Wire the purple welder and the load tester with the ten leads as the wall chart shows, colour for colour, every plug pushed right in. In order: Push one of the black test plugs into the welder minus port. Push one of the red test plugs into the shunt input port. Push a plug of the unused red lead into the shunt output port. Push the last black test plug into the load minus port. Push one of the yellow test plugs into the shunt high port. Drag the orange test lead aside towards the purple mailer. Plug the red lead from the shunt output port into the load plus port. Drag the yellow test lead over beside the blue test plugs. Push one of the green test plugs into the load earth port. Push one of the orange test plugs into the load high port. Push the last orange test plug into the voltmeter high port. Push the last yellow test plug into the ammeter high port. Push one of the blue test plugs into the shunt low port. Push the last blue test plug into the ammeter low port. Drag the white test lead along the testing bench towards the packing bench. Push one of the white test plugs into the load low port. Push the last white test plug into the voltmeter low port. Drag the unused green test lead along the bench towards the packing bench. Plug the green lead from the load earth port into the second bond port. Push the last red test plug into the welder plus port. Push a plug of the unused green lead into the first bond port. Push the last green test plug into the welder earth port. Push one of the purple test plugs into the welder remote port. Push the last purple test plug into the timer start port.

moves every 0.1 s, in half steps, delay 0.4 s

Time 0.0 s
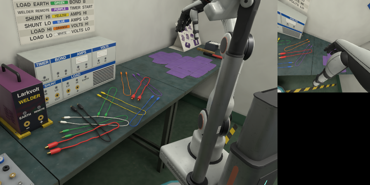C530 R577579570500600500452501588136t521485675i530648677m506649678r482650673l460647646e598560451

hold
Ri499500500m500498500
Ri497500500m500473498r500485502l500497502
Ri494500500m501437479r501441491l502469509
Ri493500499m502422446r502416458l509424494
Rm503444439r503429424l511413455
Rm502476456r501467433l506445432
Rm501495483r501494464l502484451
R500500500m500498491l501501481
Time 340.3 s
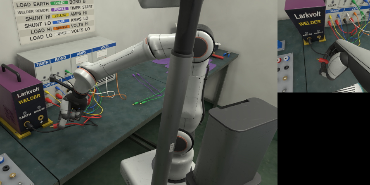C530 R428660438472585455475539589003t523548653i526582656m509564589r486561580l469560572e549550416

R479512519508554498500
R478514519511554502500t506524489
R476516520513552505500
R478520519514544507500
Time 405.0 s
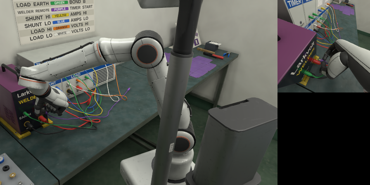C530 R406657459460591509558518580000t525553654i527578657m509564589r486562579l469560572e513558418

hold
R498498500500500498500m500500501
R495496505494500493500
R491496508494500491500
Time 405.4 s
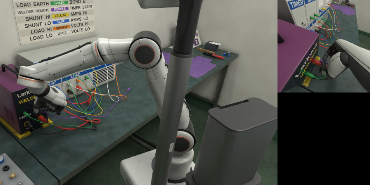C530 R405657461460591509558518580000t525553654i526578657m509564588r486562579l469560572e512559418

R491496508
R493498506t503511494
R495498507
R495498507
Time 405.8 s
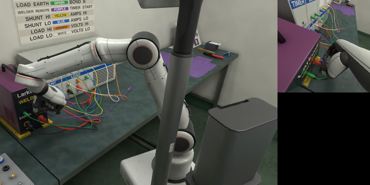C530 R404656461463593507559518579000t525553654i526578657m509564589r486562579l469560572e510560419

R498498502t502511494
hold
hold
hold
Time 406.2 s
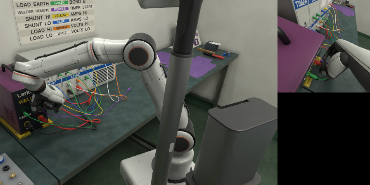C530 R402656462464593506559517579000t525553654i526578657m509564589r486562579l469560572e507561420

R502498500498500500500
hold
R500498502
R497498505502500502500
